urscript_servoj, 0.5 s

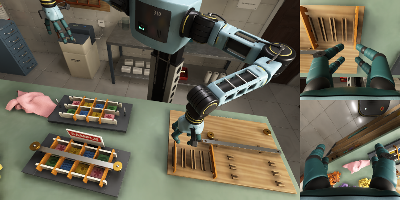R joints 129 84 -114 118 -79 101 124, 383 -360 1096, 0 0 -100, 0 100 0, 112, tips 19 -66 131, 19 66 131, -19 66 131, -19 -66 131. L joints 101 86 -110 113 -92 82 -32, 399 393 961, 0 0 -100, 51 -86 0, 26, tips 19 21 131, 19 -21 131, -19 -21 131, -19 21 131. Torso joints 738. Base. Camera 734 432 1500, -56 -35 -75, -60 80 7
servoj([2.2571, 1.4621, -1.9901, 2.0595, -1.3815, 1.7689, 2.1724]) # right
rq_move(0) # right
set_thumb([0.019, -0.066, 0.131]) # right
set_index([0.019, 0.066, 0.131]) # right
set_middle([-0.019, 0.066, 0.131]) # right
set_ring([-0.019, -0.066, 0.131]) # right
servoj([1.7688, 1.4982, -1.9153, 1.9771, -1.6136, 1.4293, -0.5600]) # left
rq_move(197) # left
set_thumb([0.019, 0.021, 0.131]) # left
set_index([0.019, -0.021, 0.131]) # left
set_middle([-0.019, -0.021, 0.131]) # left
set_ring([-0.019, 0.021, 0.131]) # left
set_torso([0.738])
set_base([0.000, 0.000, 0.0000])

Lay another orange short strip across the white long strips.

servoj([2.2562, 1.4600, -1.9907, 2.0581, -1.3824, 1.7683, 2.1724]) # right
servoj([1.6715, 1.6691, -1.9166, 1.7048, -1.6168, 1.3317, -1.0036]) # left
rq_move(196) # left
set_base([0.000, 0.000, 0.0003])
